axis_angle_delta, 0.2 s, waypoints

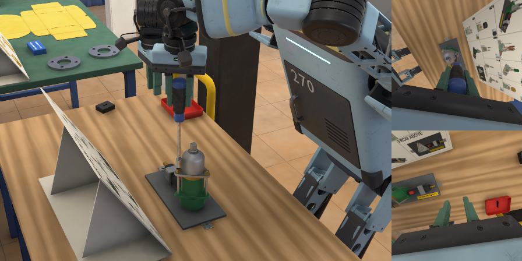R 435 -269 210, 0 0 -100, 0 -100 0, 31. L 489 3 313, 0 0 -100, 85 -52 0, 29. Base. Camera 924 925 849, -39 -76 -51, -89 45 2

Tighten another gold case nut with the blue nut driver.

right position: 0.0 0.0 0.0
left position: 0.0 0.1 0.1; rotation: 0.00 0.00 1.00 16.0; gripper: 0.0
